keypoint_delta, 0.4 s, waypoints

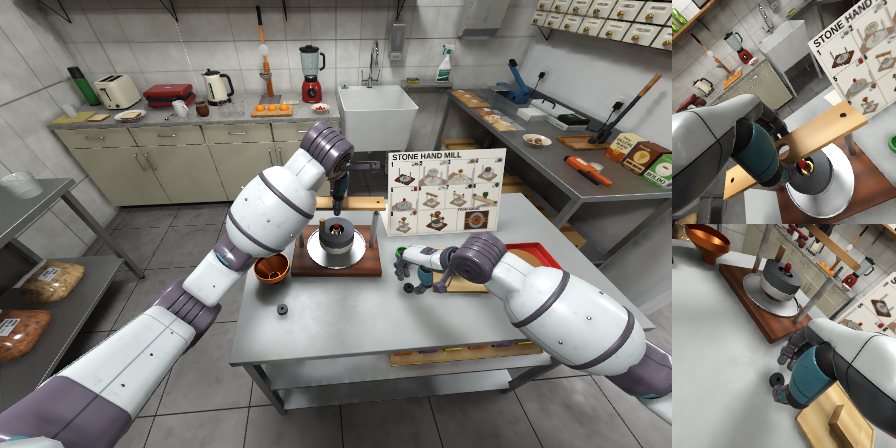R 221 638 418, 0 100 -1, -50 1 86, 38, tips 21 29 153, 34 87 154, 9 87 155. L 4 463 574, -1 100 -1, -1 -1 -100, 46, tips 22 -24 153, 34 -90 155, 9 -90 155. Base. Head 1 44. Camera 688, 0 69 72, 100 0 0

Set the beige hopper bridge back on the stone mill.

R500500500502500496498500504t500500500i500500500m501501499 L500509500500500515499500486t502474495i499512498m500513496 B500500500
